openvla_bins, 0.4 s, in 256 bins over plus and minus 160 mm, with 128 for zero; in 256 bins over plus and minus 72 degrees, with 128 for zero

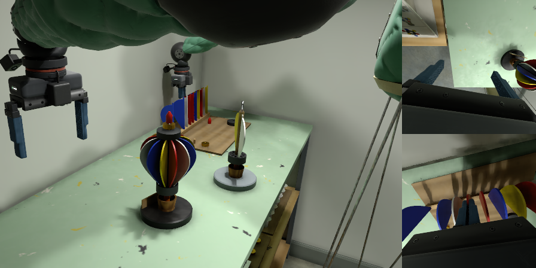R -82 -143 1551, 1 94 33, 38 -31 87, 3. L -269 12 646, -5 93 35, 61 -25 75, 110. Base. Camera 547, 6 -93 -35

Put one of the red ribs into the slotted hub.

128 121 126 128 128 128 0 128 128 128 128 128 128 255 128 128 128
